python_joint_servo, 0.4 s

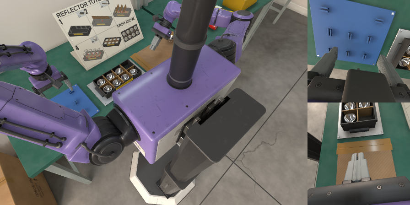R joints 66 77 105 104 -28 -85 124, 447 -248 76, -10 70 -71, 99 14 0, 2. L joints 161 27 7 119 -23 -58 43, 437 280 124, 0 0 -100, 5 -100 0, 94. Torso joints 737. Base. Camera -120 245 726, 38 -35 -86, -64 -76 3
right.servo_j([1.156, 1.336, 1.833, 1.821, -0.486, -1.485, 2.159])
right.gripper.move(0.002)
left.servo_j([2.807, 0.471, 0.119, 2.079, -0.393, -1.005, 0.748])
left.gripper.move(0.094)
torso.move(0.737)
base.move(0.000, 0.000, 0.000)

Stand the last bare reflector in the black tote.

right.servo_j([1.190, 1.330, 1.821, 1.469, -0.299, -1.796, 2.032])
right.gripper.move(0.006)
left.servo_j([2.806, 0.471, 0.120, 2.079, -0.394, -1.004, 0.748])
